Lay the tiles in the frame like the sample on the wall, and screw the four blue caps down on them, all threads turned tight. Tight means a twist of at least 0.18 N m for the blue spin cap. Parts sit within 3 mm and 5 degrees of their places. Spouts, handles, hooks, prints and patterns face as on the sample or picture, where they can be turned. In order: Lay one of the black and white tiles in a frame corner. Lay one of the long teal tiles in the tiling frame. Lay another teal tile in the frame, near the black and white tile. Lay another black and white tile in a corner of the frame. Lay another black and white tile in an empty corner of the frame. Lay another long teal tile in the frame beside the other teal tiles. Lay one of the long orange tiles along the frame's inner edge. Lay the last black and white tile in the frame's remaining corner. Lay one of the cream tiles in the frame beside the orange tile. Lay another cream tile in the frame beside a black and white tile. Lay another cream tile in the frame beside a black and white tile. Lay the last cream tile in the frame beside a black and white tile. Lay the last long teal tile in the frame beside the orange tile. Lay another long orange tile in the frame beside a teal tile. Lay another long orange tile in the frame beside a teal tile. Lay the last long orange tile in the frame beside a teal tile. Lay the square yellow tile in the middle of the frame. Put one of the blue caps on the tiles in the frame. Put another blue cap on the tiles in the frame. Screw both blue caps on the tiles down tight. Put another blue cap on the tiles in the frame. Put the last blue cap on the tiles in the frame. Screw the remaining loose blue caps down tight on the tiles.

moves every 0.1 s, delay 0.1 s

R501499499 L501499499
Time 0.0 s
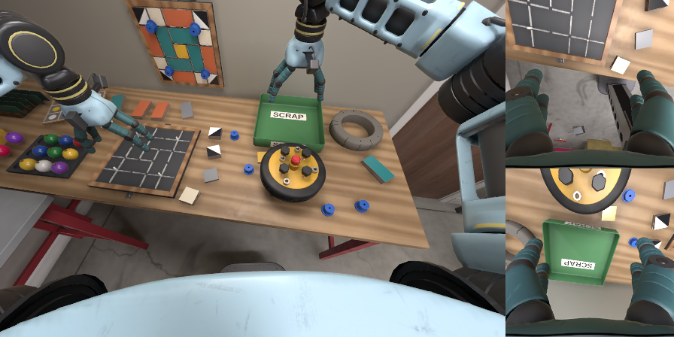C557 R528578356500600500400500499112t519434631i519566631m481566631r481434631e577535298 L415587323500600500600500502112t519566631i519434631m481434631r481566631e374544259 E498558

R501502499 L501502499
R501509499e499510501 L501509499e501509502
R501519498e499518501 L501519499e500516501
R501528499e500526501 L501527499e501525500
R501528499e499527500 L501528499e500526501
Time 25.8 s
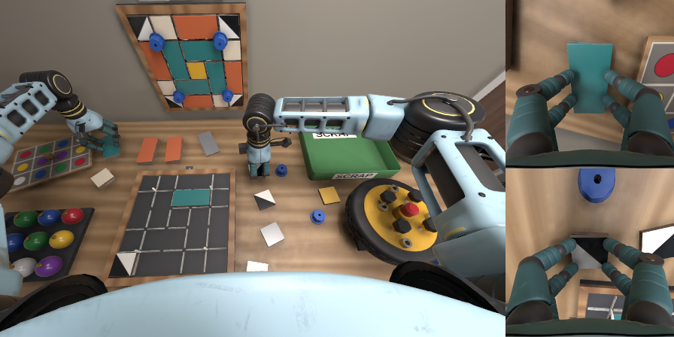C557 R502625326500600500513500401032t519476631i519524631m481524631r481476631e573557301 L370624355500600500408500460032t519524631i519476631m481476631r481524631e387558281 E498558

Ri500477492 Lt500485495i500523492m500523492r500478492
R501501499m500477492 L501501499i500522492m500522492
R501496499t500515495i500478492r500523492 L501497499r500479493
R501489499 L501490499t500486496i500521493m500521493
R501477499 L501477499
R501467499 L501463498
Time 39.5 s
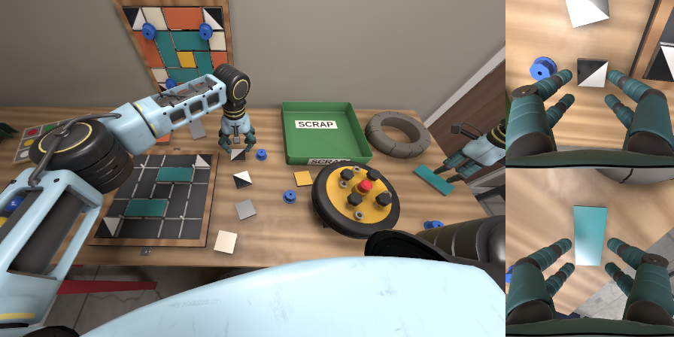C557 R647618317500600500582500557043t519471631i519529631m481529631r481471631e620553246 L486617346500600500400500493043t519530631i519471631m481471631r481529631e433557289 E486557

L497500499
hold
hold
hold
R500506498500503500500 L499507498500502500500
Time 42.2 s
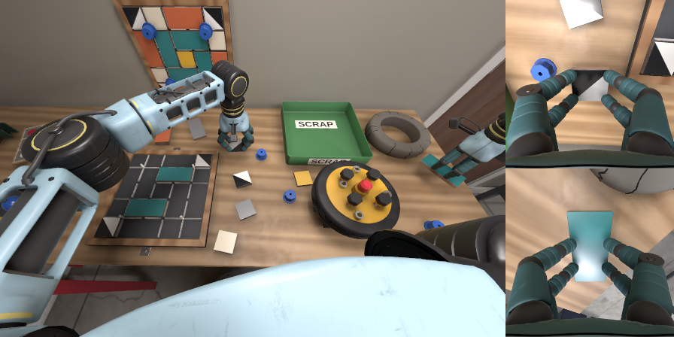C557 R639611318500600500585500552032t519476630i519525631m481524631r481476631e620553244 L485615346500600500400500498032t519524630i519476631m481476631r481524631e433556289 E486557

R428458498e500499498
R425459497e500500504
R425459496e501500510
R425459496e501498517
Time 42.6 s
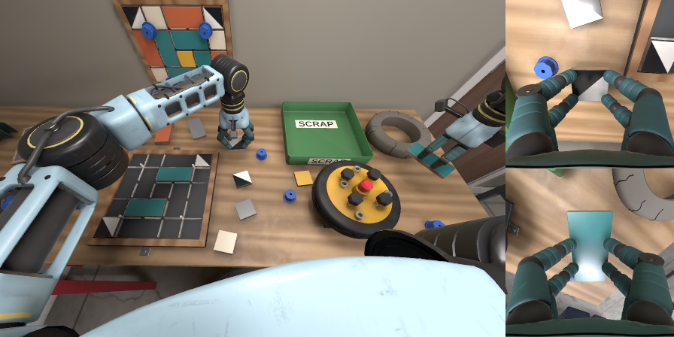C557 R617598318501600500585499552032t519477630i519525631m481524631r481476631e620552241 L485613346500600500400500498032t519524630i519476631m481476631r481524631e433555289 E486557

R425460495e500498525
R424461495
R422466494
R420472492
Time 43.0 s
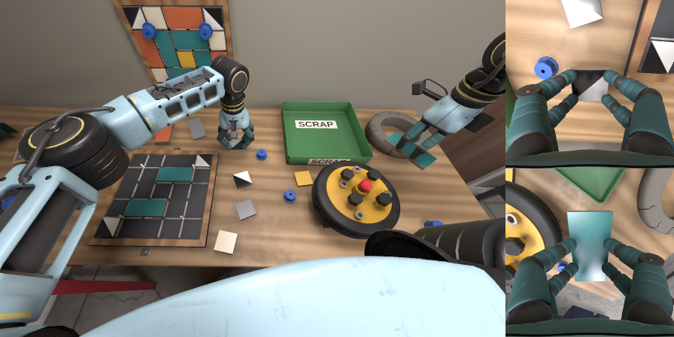C557 R594586318501600500585499552032t519477630i519525631m481524631r481476631e621552247 L485613346500600500400500498032t519524630i519476631m481476631r481524631e433555289 E486557

R418481491 L499499498
R417489490
R416494488
R417496488
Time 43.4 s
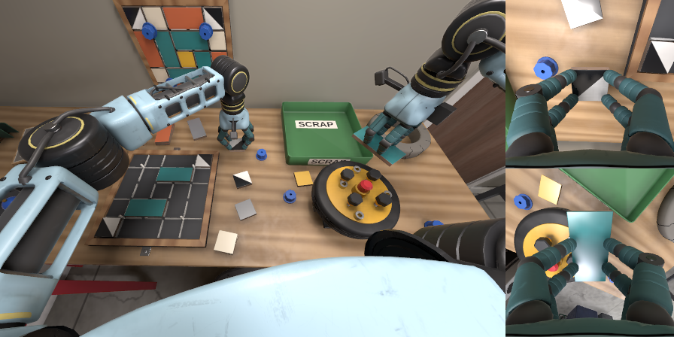C557 R570580316501600500585499552032t519477630i519525631m481524631r481476631e619549261 L485613345500600500400500498032t519524630i519476631m481476631r481524631e433555289 E486557

R423497488
R432498488e473488552
R448498490
R464499492
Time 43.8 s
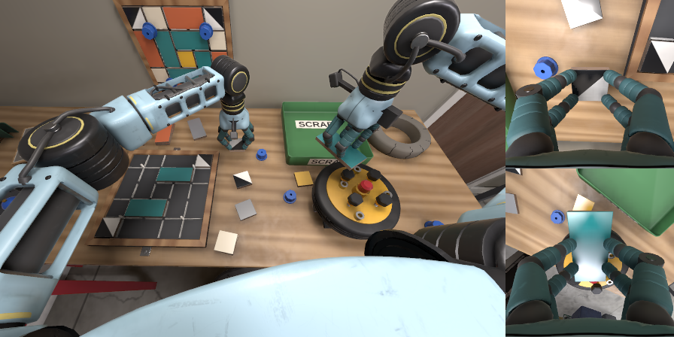C557 R547580313501600500585499552032t519477630i519525631m481524631r481476631e613546279 L485613345500600500400500498032t519524630i519476631m481476631r481524631e433555289 E486557

R479499495
hold
R495499498
hold
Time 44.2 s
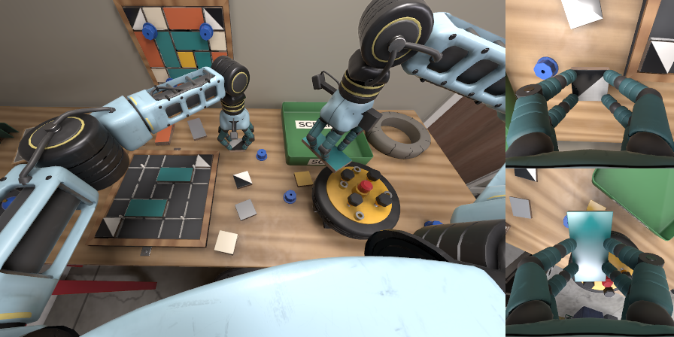C557 R540580312500600500585500552032t519477630i519525631m481524631r481476631e609544286 L485613345500600500400500498032t519524630i519476631m481476631r481524631e433555289 E486557

hold
hold
hold
B499506494
B498516484
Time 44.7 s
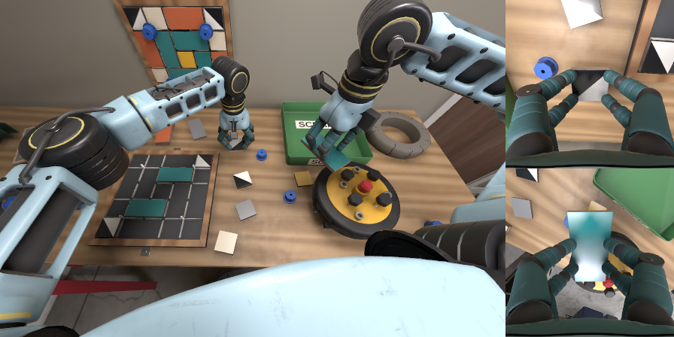C557 R539580312500600500585500552032t519477630i519525631m481524631r481476631e608544286 L485613345500600500400500498032t519524630i519476631m481476631r481524631e433555289 E486557

B496528473
B495539463
B494549453
B493556446
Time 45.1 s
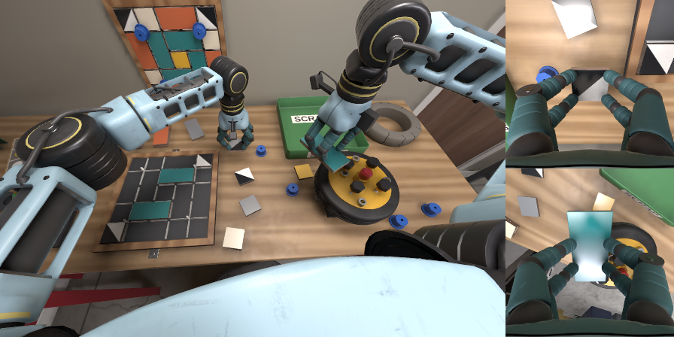C557 R539580312500600500585500552032t519477630i519525631m481524631r481476631e608544289 L485613345500600500400500498032t519524630i519476631m481476631r481524631e433555289 E486557

B493562441
B493565437
B494567435
B494565437
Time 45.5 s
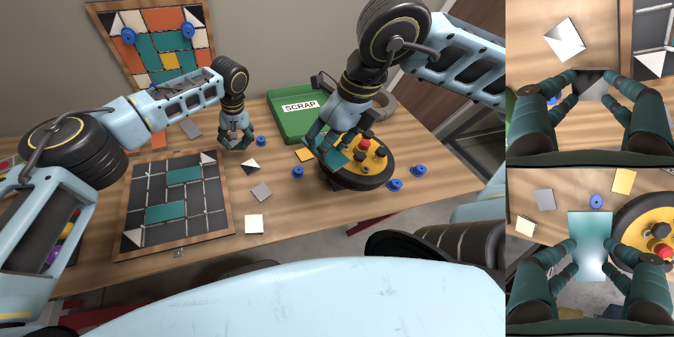C557 R539580312500600500585500552032t519477630i519525631m481524631r481477631e609544291 L485613345500600500400500498032t519524630i519476631m481476631r481524631e434555289 E486557

B493562440
B493557445
B494550451
B495541460
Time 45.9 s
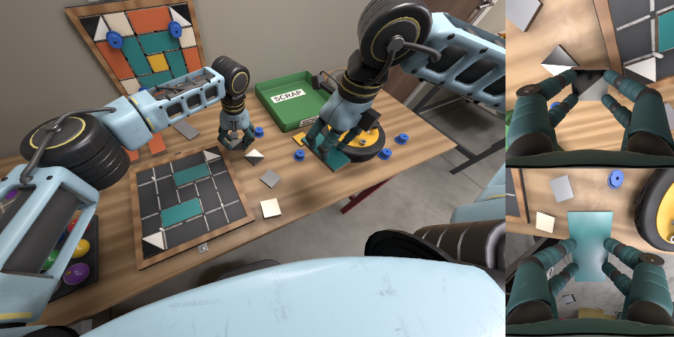C556 R540580313500600500585500552032t519477630i519525631m481524631r481477631e610544290 L486613346500600500400500498032t519524630i519476631m481476631r481524631e435555290 E486557

B496531470
B498520481
hold
hold
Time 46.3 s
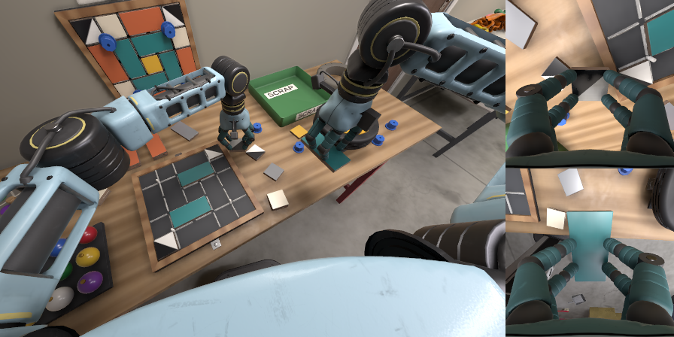C556 R540579313500600500585500552032t519477630i519525631m481524631r481477631e610544287 L486613346500600500400500498032t519524630i519476631m481476631r481524631e435555290 E486557

hold
hold
hold
hold
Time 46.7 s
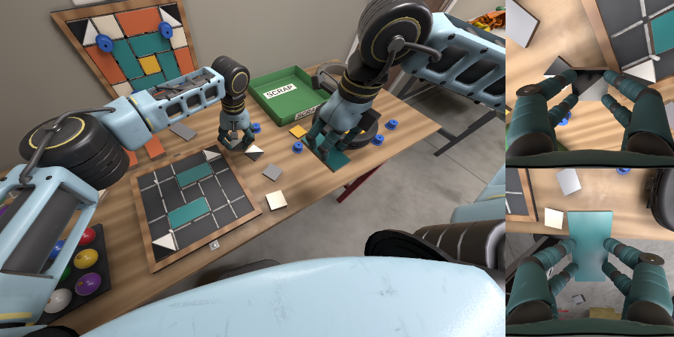C557 R539580312500600500585500552032t519477630i519525631m481524631r481477631e608544286 L485613345499600500400499498032t519524630i519476631m481476631r481524631e433555289 E486557

hold
hold
hold
hold
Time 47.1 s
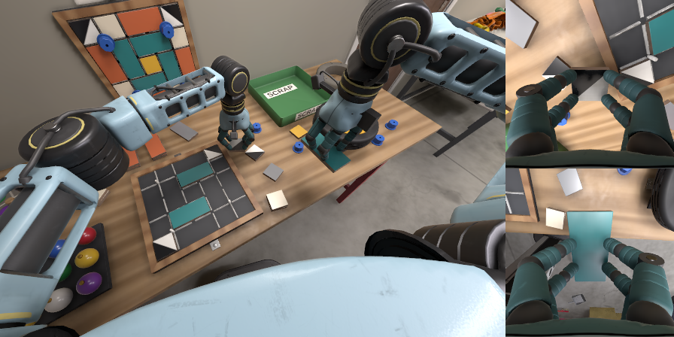C557 R540580312500600500585500552032t519477630i519525631m481524631r481477631e608544286 L485613345500600500400500498032t519524630i519476631m481476631r481524631e433555289 E486557

hold
hold
R496501498 L496499497500495500500
R492503498 L492499496500488500500
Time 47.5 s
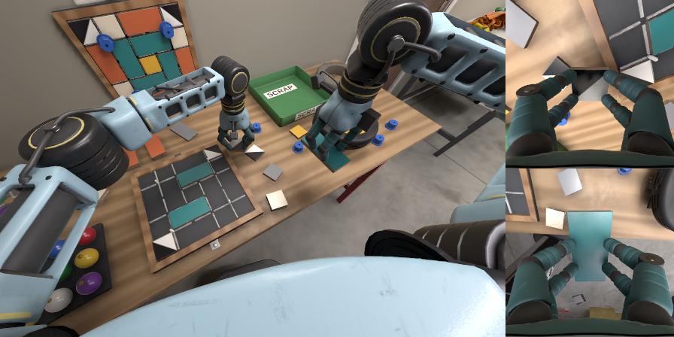C557 R539580312500600500585500552032t519477630i519525631m481524631r481477631e608544286 L485613345500600500400500497032t519524630i519476631m481476631r481524631e433555289 E486557

R485506498 L483498493500476500500
R478509497500501500500 L474498490500464500500
R470513497 L465496487500452500500
R464517496 L458495484500443500500e457499490
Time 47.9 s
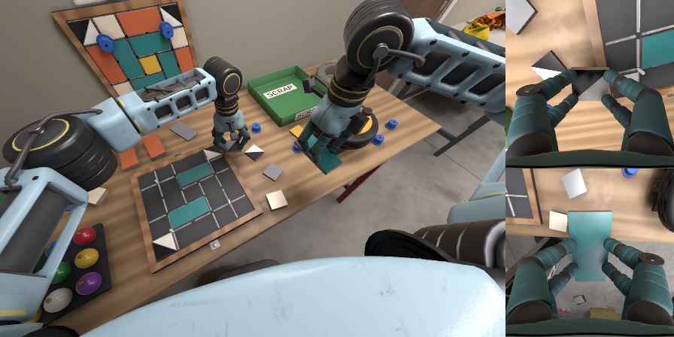C557 R535582312500600500585500552032t519477630i519525631m481524631r481477631e606544289 L480613344500600500404500471032t519524630i519476631m481476631r481524631e428555289 E486557

R458520495500501500500 L454493482500437500500e453497486
R454523495 L452493482500435500500e453497483
R450524495501502501500 L451493481500434500500e456498482
R449525494 L451494482499434500500e459500480
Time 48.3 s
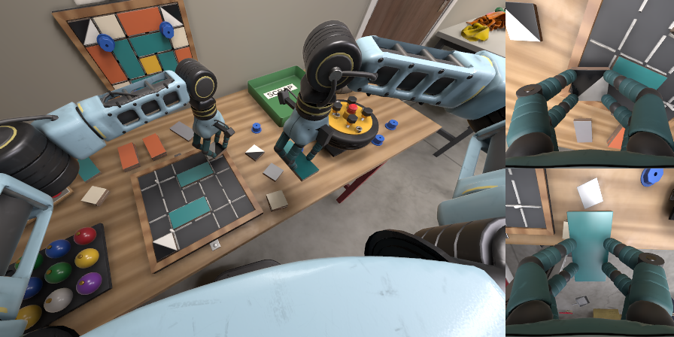C557 R522589312501600499586500551032t519477630i519525631m481524631r481477631e598544298 L466611339500600501443500418032t519524630i519476631m481476631r481524631e414555285 E486557

R448525494 L451495481499433500500e460499478
R448525494500501501500 L451497481499433500500
R449525495e450507523 L451498481499433500500
R449525495500501501500 L452500482499434500500e466501473
